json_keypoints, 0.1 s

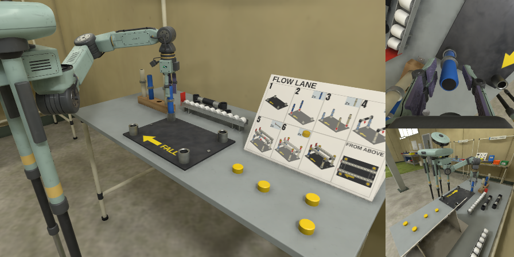R 687 -48 151, 0 1 -100, -88 -48 0, 48. Base. Camera -47 -928 485, 64 64 -42, 70 -71 -2
{"arm": {"points": [687.0, -48.5, 271.4, 716.5, -31.4, 151.5, 657.3, -64.1, 151.4]}, "base": [0.0, 0.0, 0.000]}

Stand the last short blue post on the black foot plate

{"arm": {"points": [687.0, -48.4, 277.0, 716.5, -31.4, 157.1, 657.3, -64.1, 157.0]}}
